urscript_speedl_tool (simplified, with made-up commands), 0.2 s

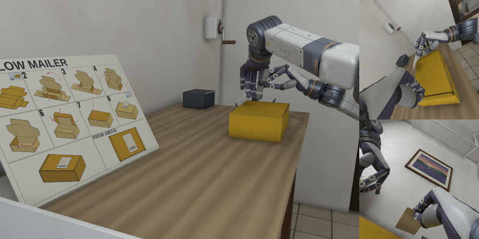R 304 135 1102, -93 30 21, -28 -95 12, 0, tips 15 38 124, 22 49 125, 4 51 125, -12 46 121, -27 49 109. L 238 155 948, 1 99 14, -6 14 -99, 0, tips 14 -39 124, 21 -48 125, 4 -50 125, -12 -51 122, -28 -90 109. Base. Camera 1079, 0 24 97, 100 0 0

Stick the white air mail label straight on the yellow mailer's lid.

right: speedl(in_tool([0.090, -0.025, -0.069, -0.05, 0.03, 0.00]), a=5)
right: rq_move(255)
right: set_thumb([0.000, 0.000, 0.000])
right: set_index([0.000, 0.000, 0.000])
right: set_middle([0.000, 0.000, 0.000])
right: set_ring([0.000, 0.000, 0.000])
right: set_little([0.000, 0.000, 0.000])
left: speedl(in_tool([0.000, 0.000, 0.000, 0.00, 0.00, 0.00]), a=5)
left: rq_move(255)
left: set_thumb([0.000, 0.000, 0.000])
left: set_index([0.000, 0.000, 0.000])
left: set_middle([0.000, 0.000, 0.000])
left: set_ring([0.000, 0.000, 0.000])
left: set_little([0.000, 0.000, 0.000])
set_base([0.000, 0.000, 0.00])
